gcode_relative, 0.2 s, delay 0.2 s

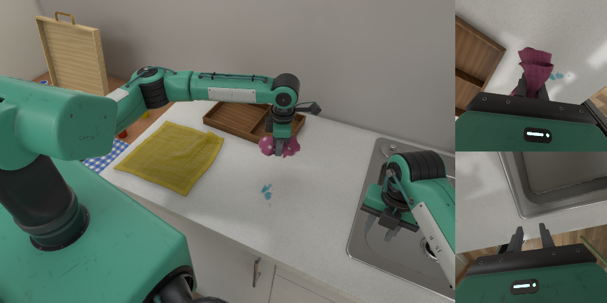R 504 -389 122, -1 0 -100, 9 -100 0, 35. L 630 -58 97, -1 -1 -100, -85 -52 2, 16. Base. Camera 14 -345 757, 56 44 -71, 59 -80 -3

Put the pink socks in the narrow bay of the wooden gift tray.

T2 G91 G1 X19.5 Y11.1 Z-0.8 A0.3 B-0.2 C8.1 S8.2
